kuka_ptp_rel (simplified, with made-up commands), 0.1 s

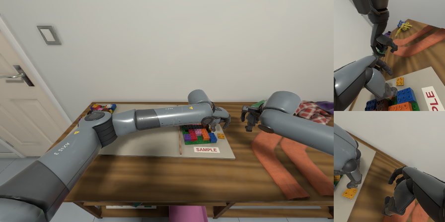R joints 33 94 -38 123 57 -64 68, 567 -359 101, 0 0 -100, 96 -29 0, 21, tips 17 20 107, 26 72 109, 6 44 75, -13 40 67. L joints 78 20 -69 87 68 -45 15, 559 -233 89, 7 -17 -98, -35 92 -18, 22, tips 17 -19 124, 26 -72 125, 6 -44 75, -13 -40 66. Torso joints 537. Base. Head 3 38. Camera 137 4 506, 79 4 -61, 5 -100 0

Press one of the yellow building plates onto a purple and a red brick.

L: PTP_REL {A1 0.02, A2 -0.05, A3 0.02, A4 -0.08, A5 0.04, A6 -0.02, A7 -0.05}
L: GRIP(21.5)
